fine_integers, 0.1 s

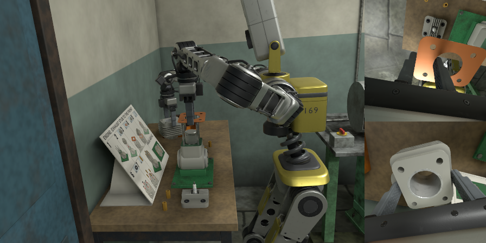R 480 -307 150, -1 0 -100, -46 89 1, 90. L 330 207 312, 0 0 -100, -1 -100 0, 31. Base. Camera 234 1195 616, 12 -95 -30, -99 -10 -8
48018,-30725,14985,7401,-30455,-64,8990,33013,20737,31235,-31405,137,38,3143,0,0,0

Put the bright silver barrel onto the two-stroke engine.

47020,-28541,19536,3776,-31163,-31,7791,32951,20745,31228,-31419,138,34,2547,-10,-1,0
